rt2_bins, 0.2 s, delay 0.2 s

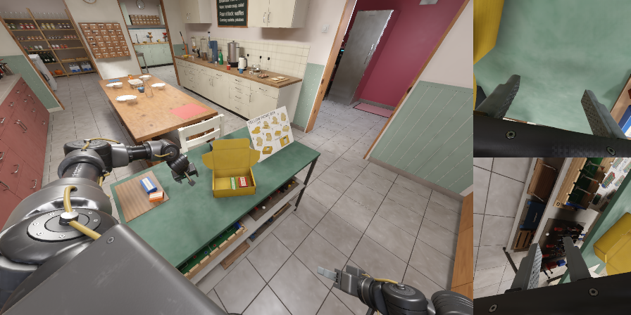R 426 -118 121, 24 60 -76, -36 79 50, 31. L 503 591 112, 33 25 -91, -82 55 -14, 83. Base. Head 32 40. Camera 123 45 767, 65 41 -64, 53 -85 0

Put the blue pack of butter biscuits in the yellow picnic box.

0 128 128 128 128 128 128 184 110 162 125 130 133 141 62 128 128 128 128 128
